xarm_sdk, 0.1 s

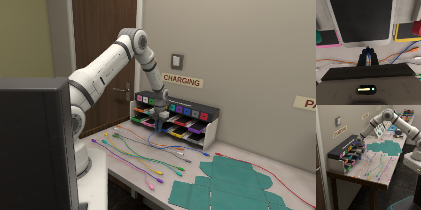R 483 -422 54, 0 0 -100, -77 -64 0, 11. Base. Camera -480 -135 537, 91 -26 -31, -25 -97 7
arm.set_servo_cartesian([482.8, -422.1, 54.0, -180.0, -0.2, -49.9])
arm.set_gripper_position(83)
base.move(0.0, 0.0, 0.0)

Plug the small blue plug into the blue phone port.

arm.set_servo_cartesian([486.0, -427.3, 53.8, -180.0, -0.2, -49.9])
arm.set_gripper_position(45)
